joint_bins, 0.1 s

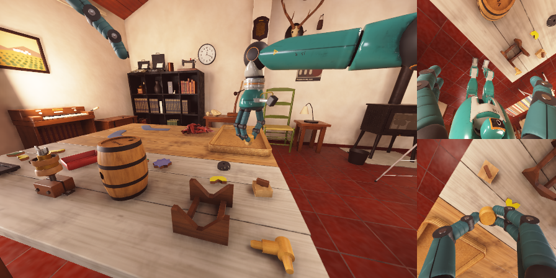R joints 83 63 -53 81 -98 94 113, 574 -303 169, 1 -1 -100, -20 98 -1, 21, tips 0 -19 144, 12 19 146, -12 20 146. L joints 113 58 -64 95 -68 100 -12, 467 107 355, -9 -12 -99, 20 -98 10, 126, tips 0 86 139, 12 -84 140, -12 -84 140. Torso joints 435. Base. Camera 192 -29 297, 91 -30 -30, -32 -95 0

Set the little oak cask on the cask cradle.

128 128 128 128 128 128 128 13 128 128 128 128 128 128 128 128 128 120 132 128 121 130 123 126 255 128 128 128 128 128 128 128 128 128 128 128 128 128
